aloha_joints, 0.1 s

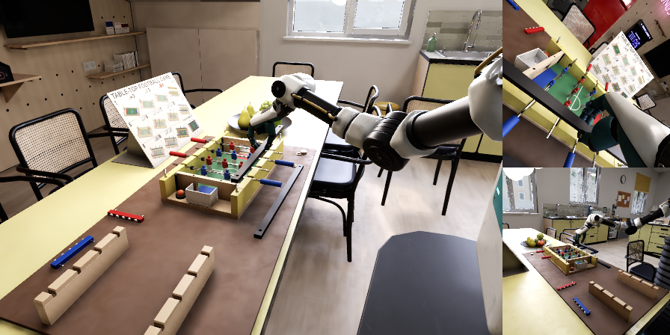R joints 37 41 67 42 -68 -26, 565 -563 893, 3 -14 -99, 99 11 2, 15, tips 15 33 124, 24 62 125, 7 62 126, -10 42 56, -22 42 51. Torso joints 335. Base. Camera 160 289 1286, 41 -79 -45, -89 -46 0
[0.649, 0.723, 1.161, 0.740, -1.186, -0.449, 0.15, 0.015, 0.033, 0.124, 0.024, 0.062, 0.125, 0.007, 0.062, 0.126, -0.010, 0.042, 0.056, -0.022, 0.042, 0.051, 0.335, 0.000, 0.000, 0.000]

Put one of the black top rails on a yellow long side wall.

[0.643, 0.721, 1.160, 0.740, -1.179, -0.449, 0.00, 0.017, 0.050, 0.118, 0.022, 0.054, 0.123, 0.006, 0.054, 0.122, -0.011, 0.042, 0.056, -0.021, 0.041, 0.052, 0.335, 0.000, 0.000, 0.000]
